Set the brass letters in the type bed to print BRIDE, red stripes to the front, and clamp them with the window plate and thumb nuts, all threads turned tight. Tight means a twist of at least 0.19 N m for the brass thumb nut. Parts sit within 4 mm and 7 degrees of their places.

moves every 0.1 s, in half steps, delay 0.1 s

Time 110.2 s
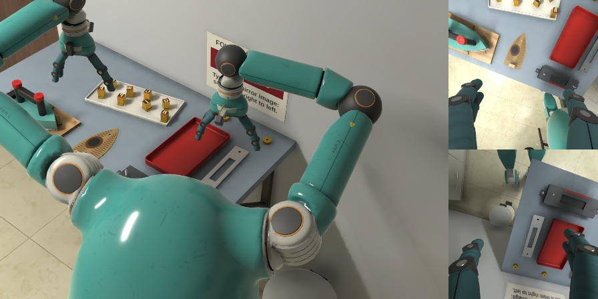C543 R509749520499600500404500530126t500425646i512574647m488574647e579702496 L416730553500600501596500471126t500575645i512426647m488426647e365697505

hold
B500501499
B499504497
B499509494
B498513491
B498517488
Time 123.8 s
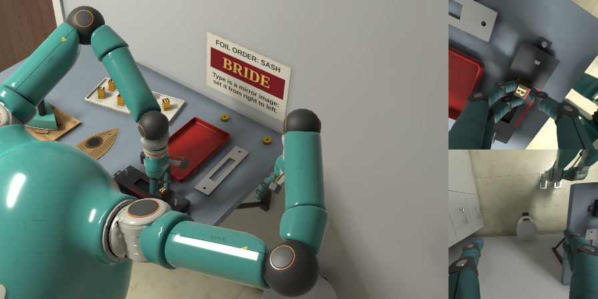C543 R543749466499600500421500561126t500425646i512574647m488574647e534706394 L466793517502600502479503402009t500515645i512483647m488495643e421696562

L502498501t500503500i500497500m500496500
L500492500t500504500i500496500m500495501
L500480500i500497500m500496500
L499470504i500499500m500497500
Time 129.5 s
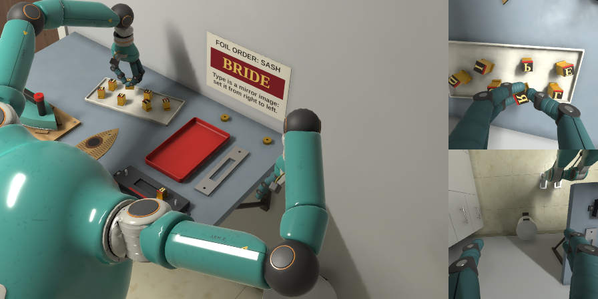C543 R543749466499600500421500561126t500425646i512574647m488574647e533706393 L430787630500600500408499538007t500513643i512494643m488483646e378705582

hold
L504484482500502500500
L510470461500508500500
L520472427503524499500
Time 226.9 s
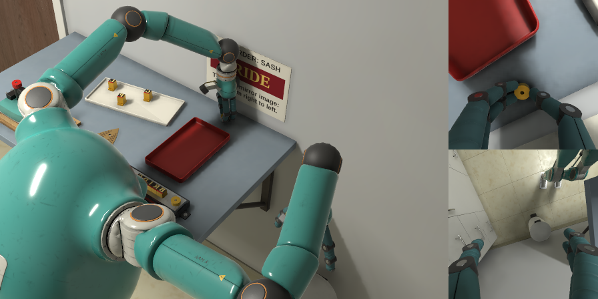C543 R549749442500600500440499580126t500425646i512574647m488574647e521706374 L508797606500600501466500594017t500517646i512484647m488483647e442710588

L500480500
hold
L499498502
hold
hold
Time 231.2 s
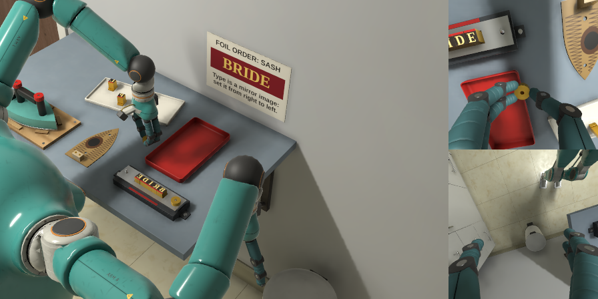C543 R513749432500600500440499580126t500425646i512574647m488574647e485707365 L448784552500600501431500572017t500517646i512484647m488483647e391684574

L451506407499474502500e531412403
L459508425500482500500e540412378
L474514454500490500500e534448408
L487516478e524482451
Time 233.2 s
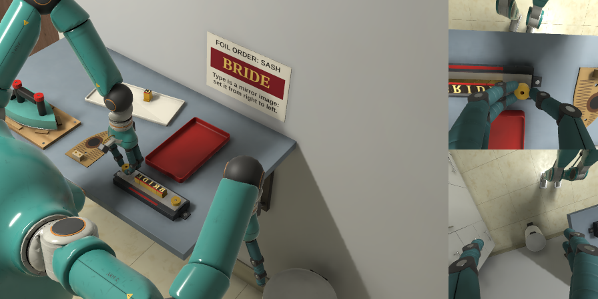C543 R513749432500600500440500580126t500425646i512574647m488574647e485706365 L441790537500600500421500561017t500517646i512484647m488483647e402669552

L500508500
L500512500
L500500500
hold
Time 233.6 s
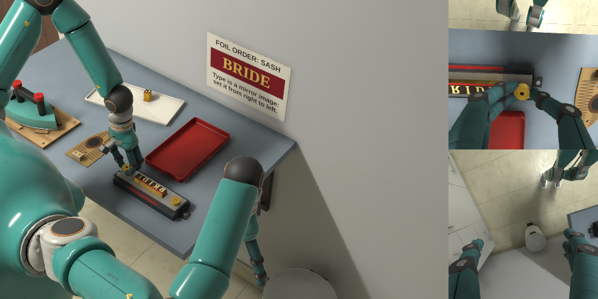C543 R514749432499600500440499580126t500425646i512574647m488574647e485706365 L441790537500600500421500561016t500517645i512484647m488483647e402670551

hold
hold
hold
hold
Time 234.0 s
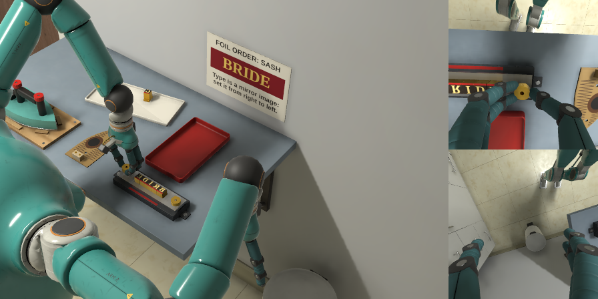C543 R513749432500600500440499580126t500425646i512574647m488574647e485706365 L441790537500600500421500561016t500517645i512484647m488483647e402670551

hold
L500502500
hold
L500502500
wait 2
L499502502
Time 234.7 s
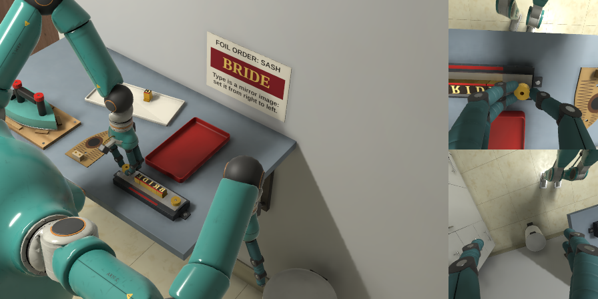C543 R513749432500600500440500580126t500425646i512574647m488574647e485706365 L441790537500600500421500561016t500517645i512484647m488483647e402670551

L501502503
hold
hold
L499502502
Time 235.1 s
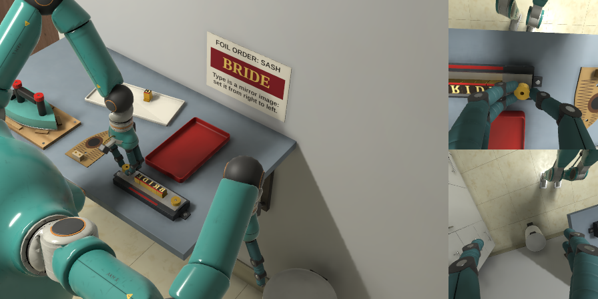C543 R513749432500600500440499580126t500425646i512574647m488574647e485706365 L441790537500600500421500562016t500517645i512484647m488483647e402670552

L496502501
hold
hold
hold
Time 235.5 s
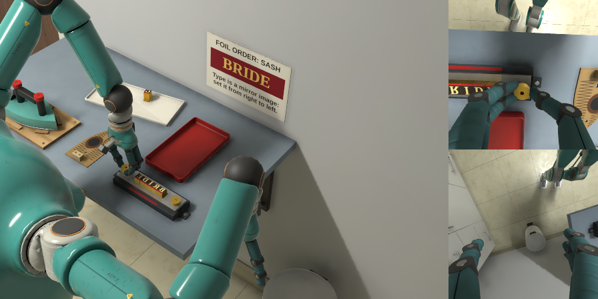C543 R513749432499600500440499580126t500425646i512574647m488574647e485706365 L440790537500600500421500561016t500517645i512484647m488483647e402670551

hold
L499502502
L500506500
L500508500
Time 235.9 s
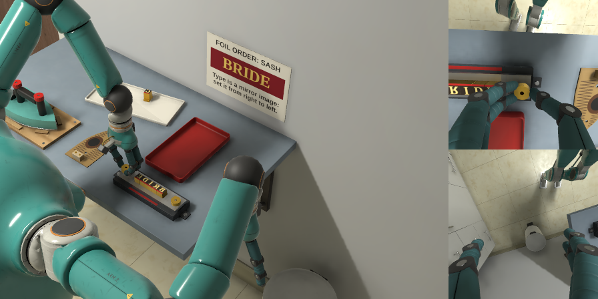C543 R513749432500600500440499580126t500425646i512574647m488574647e485706365 L440791537500600500421500561016t500517645i512484647m488483647e402670551

L500508500
L499506502t500490496i500509496
hold
hold
L499502502500512500500
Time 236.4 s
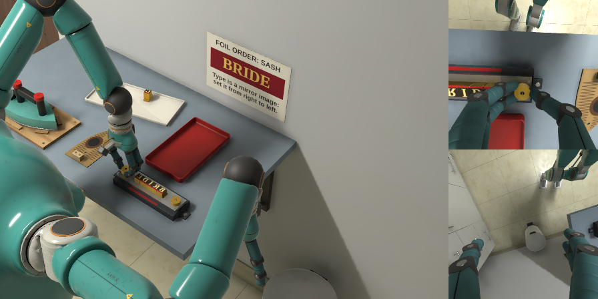C543 R513749432500600500440499580126t500425646i512574647m488574647e485706365 L440792537500600500421500562016t500518646i512484646m488484646e403670551

L500502500500530500500t500490497i500508498
L500502500499552502500i500507498m500507498
L500502500499572502500t500491497e487528548
L499504497497592501500e475556587
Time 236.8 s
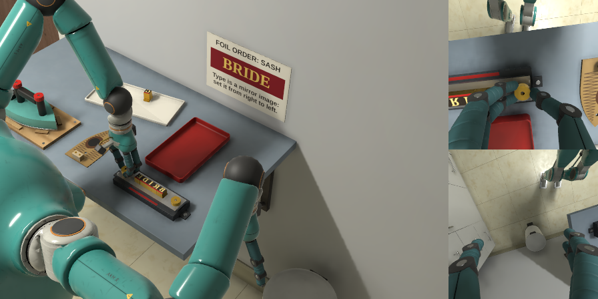C543 R513749432499600500440499580126t500425646i512574647m488574647e485706365 L440792537500600500442500581017t500518646i512484646m488484646e401673557

L499502497498608499500e466578605
L501502498498614499500
L501502498500616500500
L501502496500616500500
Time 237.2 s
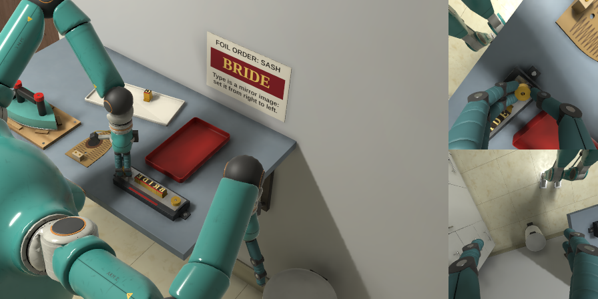C543 R513749432500600500440500580126t500425646i512574647m488574647e485706365 L440792537500600500527500596017t500519646i512485646m488485646e397685572

L501502496498616499500
L501502496498616499500
L499502496498616499500e497520514
L499502496498616499500
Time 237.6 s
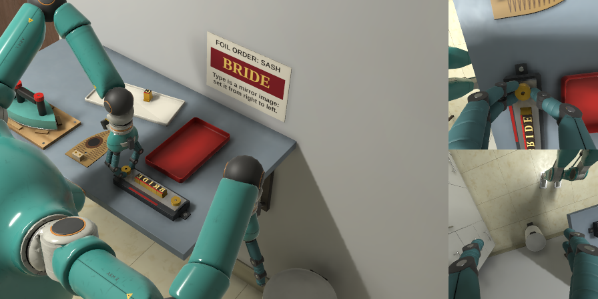C543 R513749432500600500440500580126t500425646i512574647m488574647e485706365 L441792537500600501586500552017t500519646i512485646m488485646e395690576

L499502496497616501500e498514510
L498502495497616501500
L498502493498616499500
L498502495498616499500i500505498m500505498e499516508
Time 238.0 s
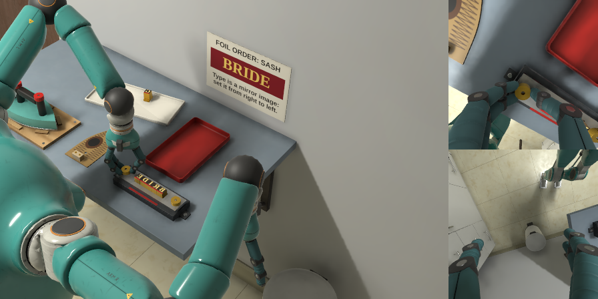C543 R514749432500600500440500580126t500425646i512574647m488574647e485706365 L441792536500600500595500469017t500519646i512485646m488485646e395694579

L498502495498616499500
L496502494498616499500e497512508
L495502496498616499500
L495502496497616501500i500508498
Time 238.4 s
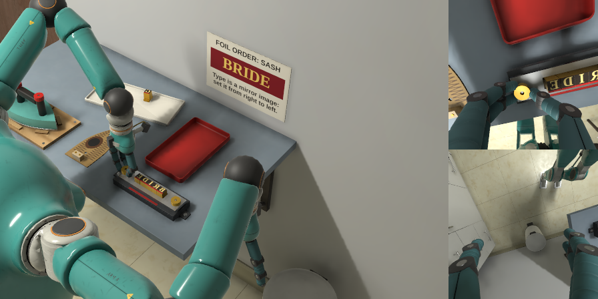C543 R514749432500600500440499580126t500425646i512574647m488574647e485706365 L441792536500600500539500408017t500517646i512483646m488484646e394696581

L494502498497616501500e497514508
L496502499498616499500
L496502499498616499500e499510504
L496502499498616499500
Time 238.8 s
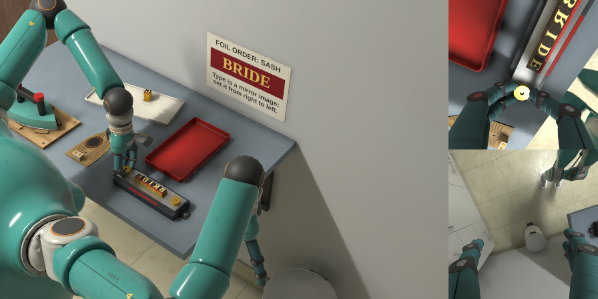C543 R513749432499600500440500580126t500425646i512574647m488574647e485706365 L440792536500600500446500416017t500517646i512483646m488483646e393699582

L496502499498616499500e499510504
L498502499499616502500
L498502499499616502500
L498502499498616499500e495510507
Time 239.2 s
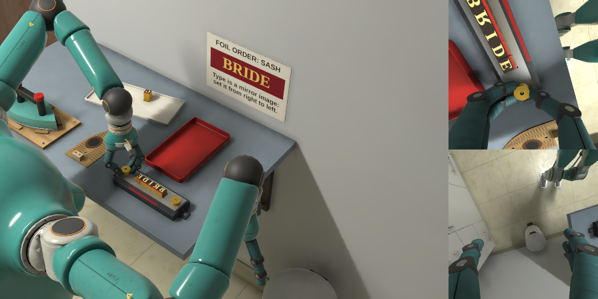C543 R513749432500600500440500580126t500425646i512574647m488574647e485706365 L440792537500600501403500475017t500517646i512484646m488483646e393702583

L498502499498612499500
L500502500497594501500
L501500498497572501500t500493498i500505499m500506499
L499492497500538500500t500498500i500502500m500502500e498494499
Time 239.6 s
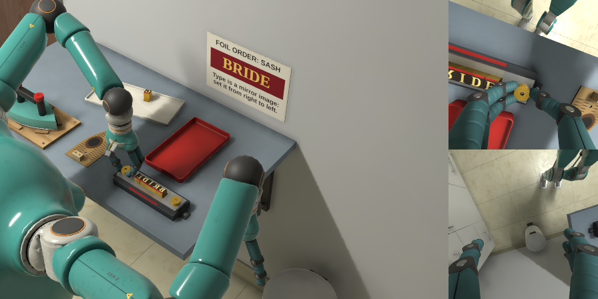C543 R513749432499600500440500580126t500425646i512574647m488574647e485706365 L440792537500600500412500548017t500518646i512484646m488484646e392704585

L499484496500508500500t500501500i500499500m500499500
L499484496500488500500t500502500i500498500m500498500
L499488497500474500500t500501499
L500496500500452500500i500498500m500499500
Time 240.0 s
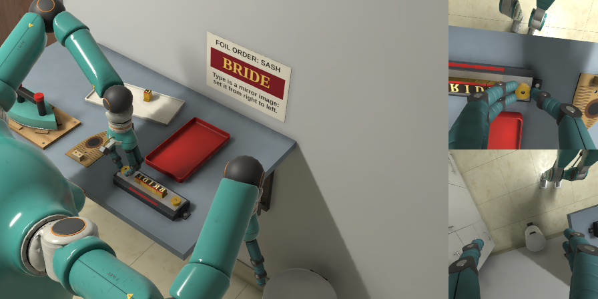C543 R513749432500600500440499580126t500425646i512574647m488574647e485706365 L440790536500600500414500552020t500520646i512483647m488482647e391702584

L500498500500428500500e500490494
L500498500502406501500
L500498500502392501500
L500500500502386501500e502488494
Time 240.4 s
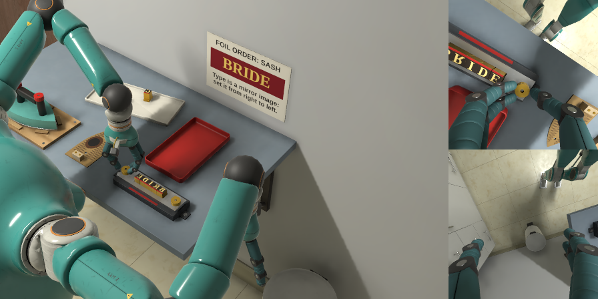C543 R513749432500600500440499580126t500425646i512574647m488574647e485706365 L440789536500600500401500485021t500520645i512481647m488481647e392700583

L500500500500382500500
L501500498500382500500e504482489
L500502500502382501500
L502500501502384501500
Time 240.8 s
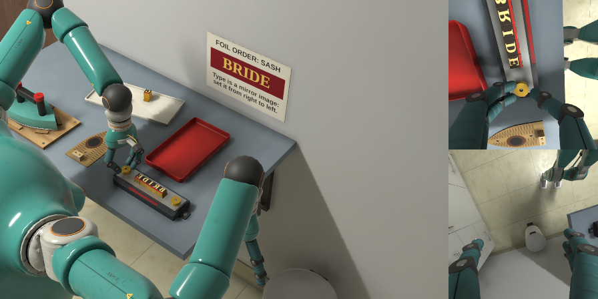C543 R513749432500600500440500580126t500425646i512574647m488574647e485706365 L440789536500600500439500421021t500520645i512481647m488481647e392696581

L500500500500384500500e501486492
L500500500500384500500
L500500500502382501500
L502500501502382501500e507484488
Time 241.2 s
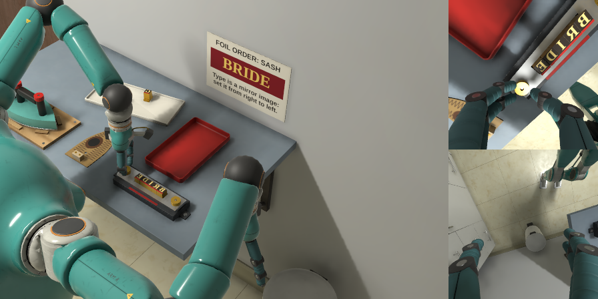C543 R513749432499600500440500580126t500425646i512574647m488574647e485706365 L440789536500600500522500403021t500520645i512481647m488481647e393694580

L502500501502384501500
L500500500502384501500e505482487
L500500500500384500500
L500500500500382500500e503480486
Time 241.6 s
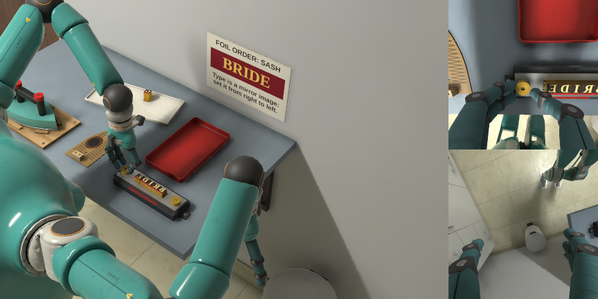C543 R513749432499600500440499580126t500425646i512574647m488574647e485707365 L440789536500600500593500465021t500520645i512481647m488481647e393690577

L499500502502382501500
L500500500502382501500
L500500500500384500500e504480482
L499500502502384501500
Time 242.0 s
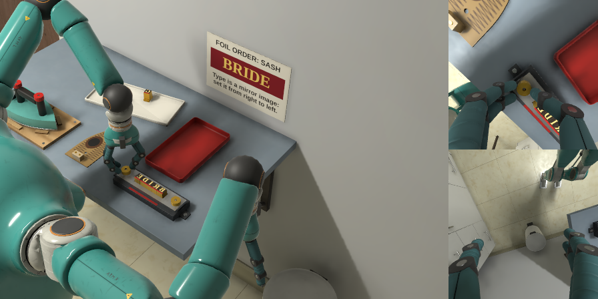C543 R514749432499600500440500580126t500425646i512574647m488574647e485706365 L440789536500600500587500550021t500520645i512481647m488481647e394685574

L499500502502384501500
L500500500500384500500e506476477
L500500500500382500500
L500500500502382501500
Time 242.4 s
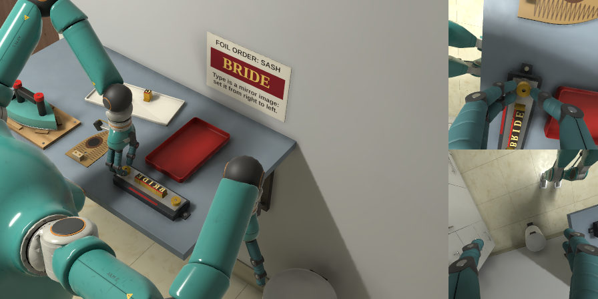C543 R513749432500600500440500580126t500425646i512574647m488574647e485706365 L440789536500600500517500598021t500520645i512481647m488481647e396680568

L500500500502386501500
L500502500500400500500e504492489
L500504500500416500500t500496500i500504500m500504500
L499508502500438500500t500495500i500505500m500505500
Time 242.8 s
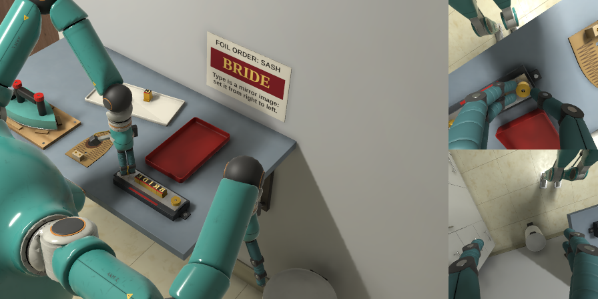C543 R514749432499600500440499580126t500425646i512574647m488574647e485706365 L440790536500600500451500587021t500520645i512481647m488482647e397677565

L500506500502460501500t500495500i500505500m500505500e515482471
L498506499500480500500t500500499i500505500m500501500
L500506500500496500500t500498499i500501499m500503499e507494488
Lt500494498i500503499m500505498
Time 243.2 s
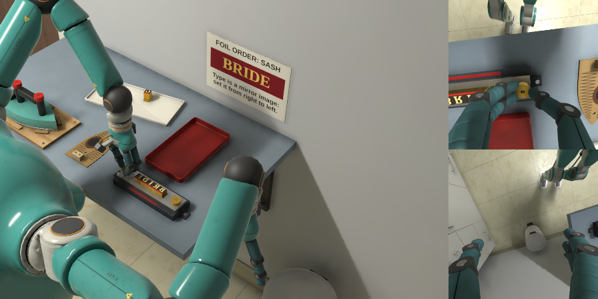C543 R513749432500600500440499580126t500425646i512574647m488574647e485706365 L440790536500600500430500572015t500518645i512486647m488484647e399674560

Lt500493498
Li500503499
hold
hold
L500504500500514500500
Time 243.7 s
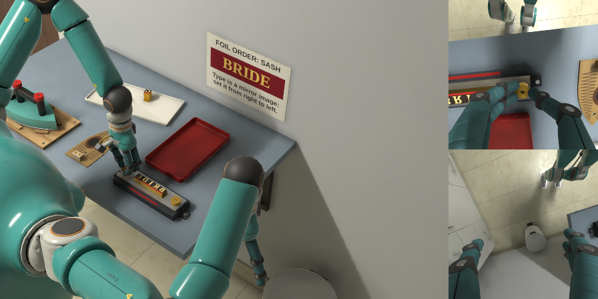C543 R513749432500600500440499580126t500425646i512574647m488574647e485706365 L440790536500600500431500572014t500516645i512486646m488485647e399674560

L502506501500532500500
L502506501497554501500e495524530
L502506501497574501500e489538547
L502506501498594499500e482552560
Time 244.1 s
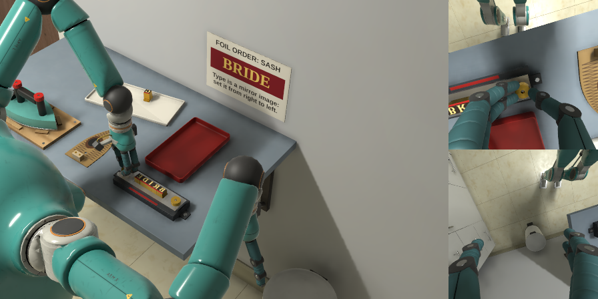C543 R513749432500600500440499580126t500425646i512574647m488574647e485706365 L440790537500600500454500589014t500516645i512486646m488485646e398679566

L502506501498608499500
L503506499498616499500
L501504498498618499500
L501506498498618499500
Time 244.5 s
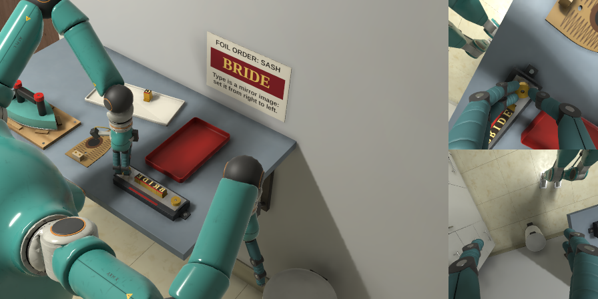C543 R513749432500600500440500580126t500425646i512574647m488574647e485706365 L440790537500600500530500595014t500516645i512486646m488485646e395686574

L501506498498618499500e499520515
L499506496498618499500
L499506496498618499500
L499506497498618499500e497520514
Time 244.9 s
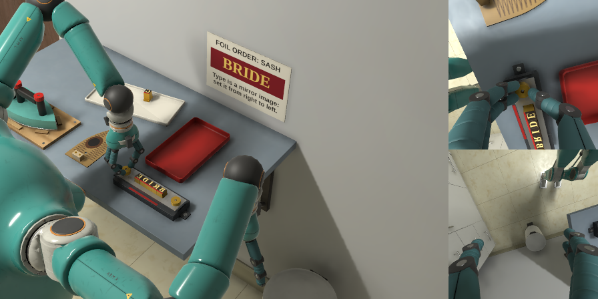C543 R513749432500600500440500580126t500425646i512574647m488574647e485706365 L441790537500600500592500539013t500516645i512486646m488485646e394691577

L499506497497618501500
L497506497499618502500
L497506497500618500500e501518509
L497506497498618499500
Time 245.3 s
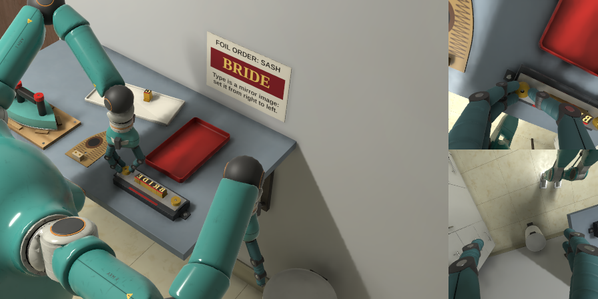C543 R514749432499600500440499580126t500425646i512574647m488574647e485706365 L441791537500600500584500446013t500516645i512486646m488485646e394694579

L497506497497618501500e502516507
L496506499497618501500
L496506499498618499500e497512508
L496506499498618499500
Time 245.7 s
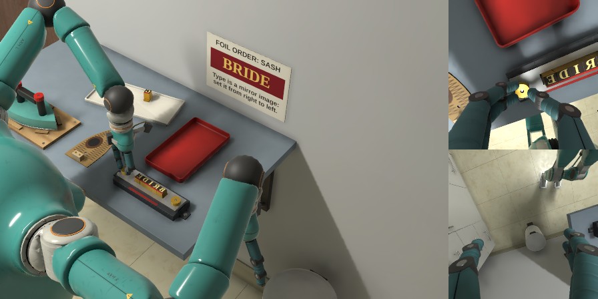C543 R513749432500600500440499580126t500425646i512574647m488574647e485706365 L441791536500600500525500403013t500515645i512485646m488485646e393697581

L496506499500618500500
L496506499500618500500t500496499i500505498e498518510
L496506501497618501500e497514508
L497506501497616501500
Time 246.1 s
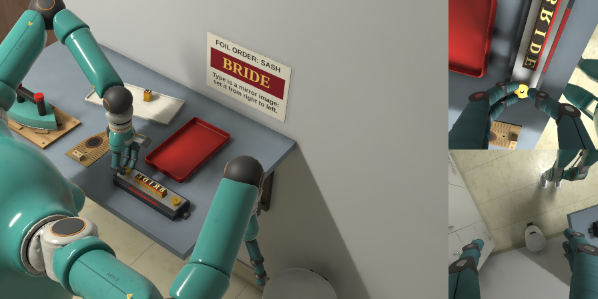C543 R513749432500600500440499580126t500425646i512574647m488574647e485706365 L440790536500600500442501418013t500515645i512486646m488485646e392699583

L498506499498616499500e500512506
L498506499498618499500
L498506499498618499500e501512504
L498506499498618499500i500502500m500505499
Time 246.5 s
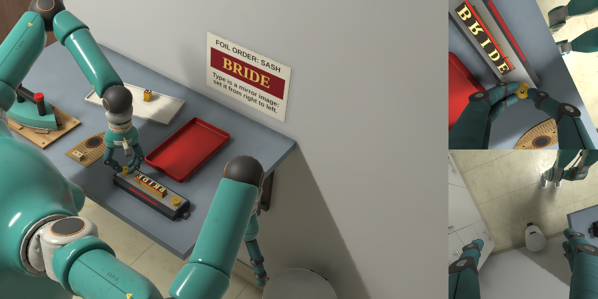C543 R513749432499600500440500580126t500425646i512574647m488574647e485706365 L440791536500600500400500501012t500515645i512487646m488485646e392702584

L498506499500612500500e501510504
L498506499500580500500
L499506497499544502500
L499506497499528502500
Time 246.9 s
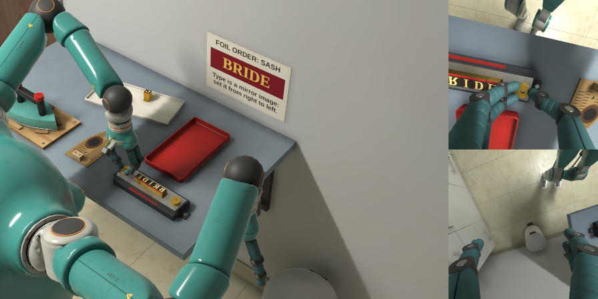C543 R513749432500600500440499580126t500425646i512574647m488574647e485706365 L440791537500600500417500555012t500516645i512487646m488486646e392703584

L499506497498524499500
L498508495498524499500e498532512
L499506497497522501500t500496499m500503499e495582526
L498502499499514502500t500498500i500501500m500501500e493578525
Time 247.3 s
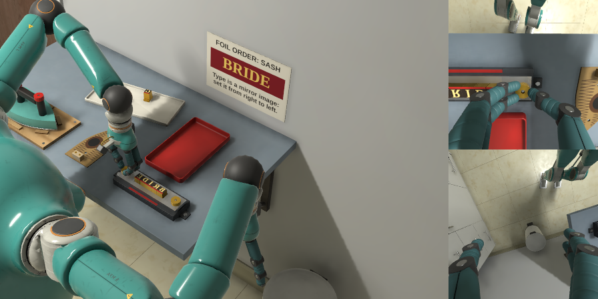C543 R513749432500600500440499580126t500425646i512574647m488574647e485706365 L440790537500600500427500568012t500516645i512488646m488487646e391711587

L498500499500502500500t500501500i500499500m500499500
L499498497500490500500t500502500i500497500m500498500
L499496497500478500500t500503500i500496500m500496500
L500496500500456500500
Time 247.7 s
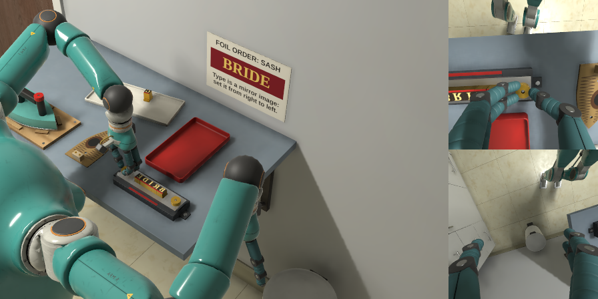C543 R513749432500600500440499580126t500425646i512574647m488574647e485706365 L440790536500600500422500562016t500518645i512486646m488484646e390715589

L499498502500432500500i500497500
L500500500502408501500i500497500
L500500500502392501500m500499500e501492498
L502500501502386501500i500498501
